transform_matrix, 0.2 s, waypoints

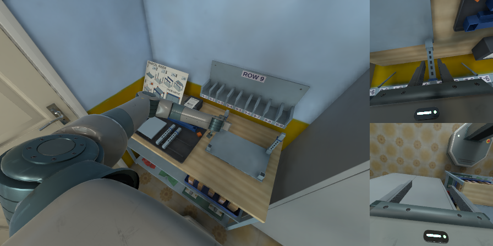R 360 -496 1041, 0 0 -100, 0 100 0, 128. L 769 174 892, 76 0 -64, 0 100 0, 40. Base. Head 34 49. Camera 120 42 1576, 54 37 -75, 56 -83 0
right matrix: -1.000 0.001 -0.002 0.360 0.001 1.000 0.003 -0.496 0.002 0.003 -1.000 1.041; gripper: 0.128
left matrix: -0.644 -0.005 0.765 0.769 -0.004 1.000 0.003 0.174 -0.765 -0.001 -0.644 0.892; gripper: 0.040
base: 0.000 0.000 0.000
head: 0.600 0.850

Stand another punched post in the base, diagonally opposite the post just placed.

right matrix: -1.000 0.001 -0.001 0.360 0.001 1.000 0.001 -0.495 0.001 0.001 -1.000 1.041
left matrix: -0.644 -0.005 0.765 0.740 -0.004 1.000 0.003 0.176 -0.765 -0.001 -0.644 0.916
head: 0.598 0.850
